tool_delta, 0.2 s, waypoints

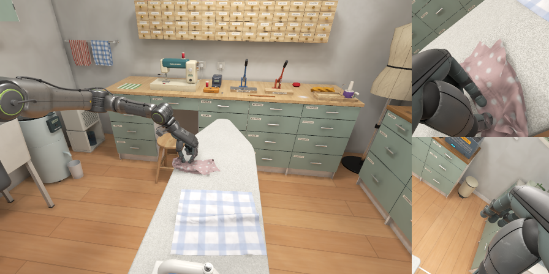R 51 -99 209, 0 100 0, 99 0 -14, 114, tips 18 -13 147, 25 124 148, 5 125 149, -15 125 145, -33 123 122. L -83 570 809, -5 100 0, -100 -5 7, 2, tips 18 -41 148, 19 -70 149, 7 -52 89, -11 -48 79, -25 -47 71. Camera 1469, 0 48 88, 100 -1 0

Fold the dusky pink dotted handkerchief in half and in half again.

R501500500500500500500 L499470499500500500501t500501501i499498501m500500500r500500500l500500500
